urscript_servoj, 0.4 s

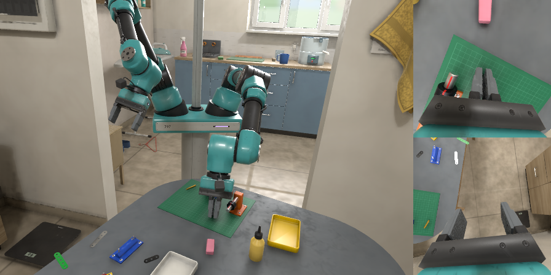R joints -2 30 101 102 -41 70, 646 -294 224, 50 -38 -78, -32 -92 24, 69. L joints -8 78 44 158 -39 0, 864 -18 21, 39 -13 -91, -33 -95 0, 5. Camera 1518 -137 536, -91 12 -39, 12 99 4
servoj([-0.0263, 0.5303, 1.7546, 1.7886, -0.7109, 1.2201]) # right
rq_move(68) # right
servoj([-0.1360, 1.3533, 0.7722, 2.7514, -0.6780, -0.0022]) # left
rq_move(241) # left

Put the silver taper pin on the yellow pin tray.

servoj([-0.1364, 1.3517, 0.7730, 2.7515, -0.6788, -0.0021]) # left
rq_move(250) # left
